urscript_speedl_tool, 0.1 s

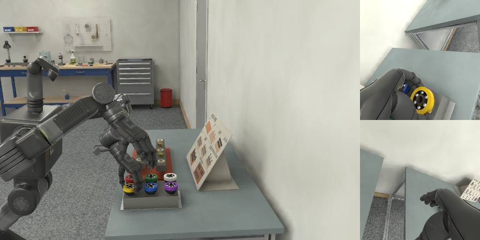R -135 386 951, 0 100 0, 92 0 -40, 96, tips 15 -12 123, 21 106 124, 4 106 125, -13 107 122, -28 104 102. L -209 618 1228, 0 100 0, -86 0 50, 52, tips 15 -13 125, 24 -80 126, 7 -80 126, -10 -41 66, -21 -39 59. Base. Camera 706, 0 26 97, 100 1 0

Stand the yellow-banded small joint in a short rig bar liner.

speedl(in_tool([0.000, 0.000, 0.000, 0.00, 0.00, 0.00]), a=5) # right
rq_move(0) # right
set_thumb([0.000, 0.000, 0.000]) # right
set_index([0.000, 0.000, 0.000]) # right
set_middle([0.000, 0.000, 0.000]) # right
set_ring([0.000, 0.000, 0.000]) # right
set_little([0.000, 0.000, 0.000]) # right
speedl(in_tool([0.000, 0.000, 0.000, 0.00, 0.00, 0.00]), a=5) # left
rq_move(159) # left
set_thumb([0.000, 0.000, 0.000]) # left
set_index([-0.004, -0.014, -0.005]) # left
set_middle([0.000, -0.013, -0.008]) # left
set_ring([0.000, 0.000, 0.000]) # left
set_little([0.000, 0.000, 0.000]) # left
set_base([0.000, 0.000, 0.00])
